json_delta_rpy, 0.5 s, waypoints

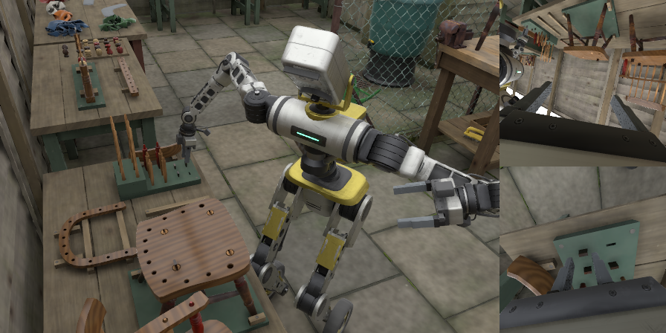R 8 -626 71, 11 -7 -99, 51 86 -1, 34. L 254 328 474, 38 -86 -34, 91 41 0, 110. Base. Camera 1049 451 1089, -67 -47 -58, -59 81 3

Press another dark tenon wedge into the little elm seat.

{"right": {"position": {"x": 1.5, "y": 0.2, "z": -28.9}, "rotation": {"roll": -0.1, "pitch": -0.5, "yaw": 0.0}}, "left": {"position": {"x": 0.1, "y": -0.3, "z": 0.1}}}
